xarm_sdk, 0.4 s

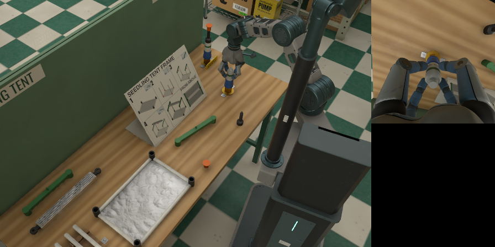R 391 495 132, 0 0 -100, -78 62 0, 42, tips 0 -31 157, 31 0 158, 0 31 158, -31 0 157. Base. Camera -911 156 1336, 58 26 -77, 41 -91 0
arm.set_servo_cartesian([390.7, 494.6, 132.4, 179.8, 0.2, -128.6])
arm.set_gripper_position(224)
arm.move_thumb(0.0, -30.6, 157.4)
arm.move_index(31.1, 0.0, 157.6)
arm.move_middle(0.0, 30.7, 157.7)
arm.move_ring(-30.9, 0.0, 157.4)
base.move(0.0, 0.0, 0.0)

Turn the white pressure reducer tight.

arm.set_servo_cartesian([390.5, 494.6, 132.2, 179.8, 0.1, -113.6])
arm.set_gripper_position(90)
arm.move_thumb(0.0, -21.9, 157.4)
arm.move_index(22.5, 0.0, 157.5)
arm.move_middle(0.0, 20.9, 157.7)
arm.move_ring(-22.4, 0.0, 157.4)
base.move(0.1, 0.0, 0.0)
